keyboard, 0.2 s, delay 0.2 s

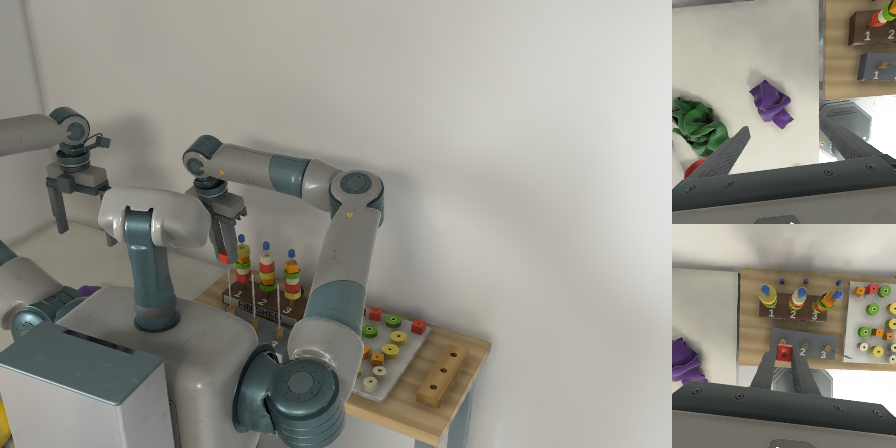R -236 884 1442, 9 98 15, 84 0 -55, 25. L -557 861 1491, 0 100 0, 92 0 -40, 128. Base. Camera 1090, 0 49 87, 100 -1 0

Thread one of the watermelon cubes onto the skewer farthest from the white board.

R> f35 x2
